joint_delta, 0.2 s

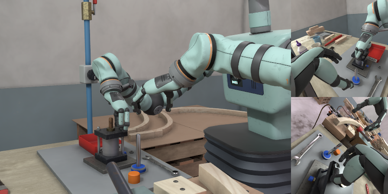R joints 58 14 -19 88 107 -123 2, 497 -6 110, 0 0 -100, -7 100 0, 11, tips 14 23 91, 15 56 92, 5 37 62. L joints 54 76 -36 130 91 -61 85, 449 130 200, -11 -56 -82, -98 20 0, 60, tips 12 -3 105, 20 -75 105, 6 -76 105. Torso joints 222. Base. Camera 705 865 346, -30 -94 -15, -95 31 0

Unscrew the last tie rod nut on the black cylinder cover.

R460502498587374550647499t500500500i500500500m500500500 L499500500500499500500501t500500500i500500500m500500500 B500500500
